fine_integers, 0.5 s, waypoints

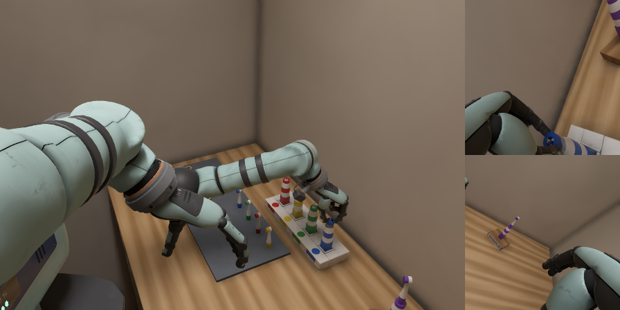R 342 33 1205, 0 0 -100, 100 0 0, 81, tips 13 -10 103, 18 89 104, 3 90 105. L 590 420 930, 0 1 -100, -100 -2 0, 8, tips 13 -24 104, 13 -52 105, 6 -37 54. Base. Camera 423 -310 1586, -10 84 -54, 99 10 -2
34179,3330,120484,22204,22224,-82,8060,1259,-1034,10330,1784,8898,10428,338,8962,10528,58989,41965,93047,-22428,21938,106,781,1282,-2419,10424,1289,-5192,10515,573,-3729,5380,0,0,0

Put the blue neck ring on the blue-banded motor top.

34162,3339,120487,22196,22221,-71,8060,1258,-1031,10331,1784,8896,10429,337,8961,10529,58974,41938,91992,-22427,21931,118,0,1367,-3516,10142,1438,-4263,10247,567,-3730,5369,-1,0,2
